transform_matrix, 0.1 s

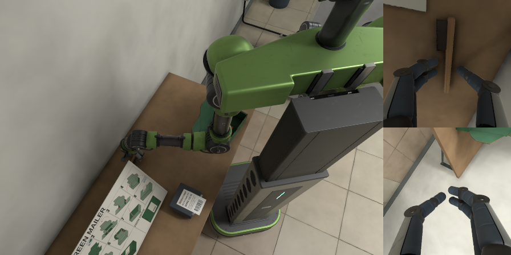R 549 -174 1026, 15 78 -61, -34 62 71, 4, tips 0 -11 145, 12 11 147, -12 10 146. L 172 621 821, -6 4 -100, 50 86 0, 36, tips 0 27 145, 12 -25 146, -12 -26 146. Base. Camera -374 395 2043, 48 -7 -88, -17 -99 -1
right matrix: -0.929 -0.337 0.151 0.549 -0.098 0.618 0.780 -0.174 -0.356 0.710 -0.607 1.026; gripper: 0.004; thumb: 0.000 -0.011 0.145; index: 0.012 0.011 0.147; middle: -0.012 0.010 0.146
left matrix: -0.861 0.505 -0.058 0.172 0.504 0.863 0.036 0.621 0.068 0.002 -0.998 0.821; gripper: 0.036; thumb: 0.000 0.027 0.145; index: 0.012 -0.025 0.146; middle: -0.012 -0.026 0.146
base: 0.000 0.000 0.000

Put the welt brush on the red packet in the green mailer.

right index: 0.012 0.010 0.147
left matrix: -0.879 0.476 -0.014 0.161 0.476 0.879 0.008 0.629 0.016 0.000 -1.000 0.815; gripper: 0.035
